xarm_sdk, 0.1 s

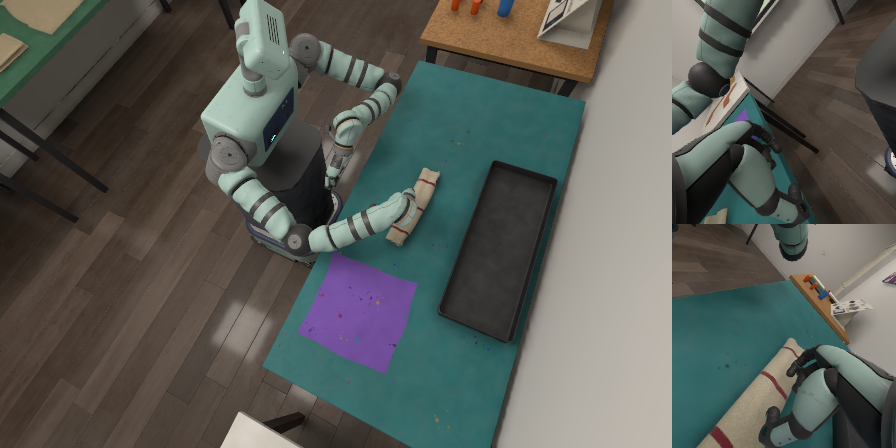R 597 -59 73, 0 0 -100, 0 100 0, 28, tips 13 11 91, 13 68 92, 5 37 62. L 349 -57 71, 0 0 -100, 1 100 0, 28, tips 13 -11 91, 13 -67 92, 6 -36 62. Base. Camera 732 -574 1117, -27 33 -91, 89 45 -10
right.set_servo_cartesian([596.9, -59.5, 73.0, 179.9, 0.1, 179.9])
right.set_gripper_position(297)
right.move_thumb(12.8, 11.5, 90.8)
right.move_index(13.3, 67.8, 91.7)
right.move_middle(4.7, 36.6, 61.8)
left.set_servo_cartesian([349.1, -56.8, 70.9, 179.8, 0.2, 179.6])
left.set_gripper_position(299)
left.move_thumb(12.9, -11.0, 90.9)
left.move_index(13.1, -67.4, 91.7)
left.move_middle(5.6, -36.4, 61.9)
base.move(0.0, 0.0, 0.0)

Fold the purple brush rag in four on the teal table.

right.set_servo_cartesian([597.2, -58.5, 72.5, 179.9, 0.1, 179.8])
right.set_gripper_position(301)
right.move_thumb(12.7, 11.2, 90.9)
right.move_index(13.4, 67.6, 91.8)
right.move_middle(4.7, 37.2, 61.4)
left.set_servo_cartesian([349.0, -56.2, 71.6, 179.9, 0.2, 179.7])
left.set_gripper_position(295)
left.move_thumb(12.4, -11.6, 91.4)
left.move_index(13.1, -67.5, 91.7)
left.move_middle(5.6, -36.6, 61.3)
base.move(0.3, -1.8, 0.0)
